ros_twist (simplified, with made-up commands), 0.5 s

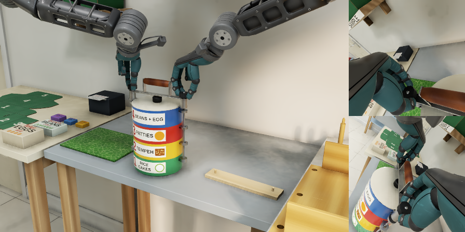R 69 -88 1008, 4 12 -99, 27 95 13, 20, tips 15 30 123, 24 65 125, 6 64 124, -10 40 62. L 59 89 1010, 9 9 -99, -69 -71 -13, 20, tips 16 -30 124, 24 -65 125, 6 -64 125, -10 -40 62. Base. Camera -814 -603 1294, 80 50 -33, 53 -85 0

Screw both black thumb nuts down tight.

right_twist: {linear: {x: 0.000, y: 0.004, z: 0.000}, angular: {x: 0.01, y: 0.00, z: -1.70}}
right_gripper: {position: 0.005}
right_thumb: {thumb_x: -0.002, thumb_y: -0.017, thumb_z: 0.009}
right_index: {index_x: 0.001, index_y: 0.009, index_z: 0.004}
right_middle: {middle_x: 0.001, middle_y: 0.009, middle_z: 0.004}
right_ring: {ring_x: 0.000, ring_y: 0.003, ring_z: -0.008}
left_twist: {linear: {x: 0.001, y: 0.001, z: 0.000}, angular: {x: 0.01, y: 0.00, z: -1.70}}
left_gripper: {position: 0.005}
left_thumb: {thumb_x: -0.001, thumb_y: 0.002, thumb_z: 0.001}
left_index: {index_x: 0.001, index_y: 0.001, index_z: -0.001}
left_middle: {middle_x: -0.001, middle_y: 0.001, middle_z: 0.000}
left_ring: {ring_x: 0.000, ring_y: -0.001, ring_z: -0.006}
cmd_vel: {linear: {x: 0.000, y: 0.000}, angular: {z: 0.000}}
